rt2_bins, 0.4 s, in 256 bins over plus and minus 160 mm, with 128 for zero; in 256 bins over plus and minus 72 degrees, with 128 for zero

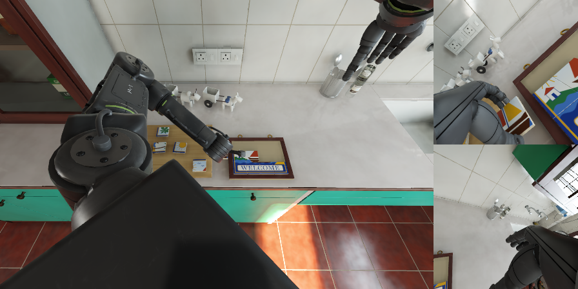R 529 93 467, 0 0 -100, 100 0 0, 81, tips 13 -10 103, 18 89 104, 3 90 105, -11 90 102, -24 88 86. L 381 318 57, 0 0 -100, -70 -72 0, 52, tips 13 -7 105, 20 -71 105, 5 -72 106, -9 -34 51, -18 -33 46. Base. Head 46 55. Camera 103 55 659, 40 41 -82, 72 -70 0

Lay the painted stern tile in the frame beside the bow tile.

0 128 128 128 128 128 128 0 128 128 128 128 128 128 128 128 128 128 128 128 128 128 128 199 74 125 128 128 128 137 128 128 128 128 128 128 128 128 128 128 128 128 128 128 128 128 128 128 128 128
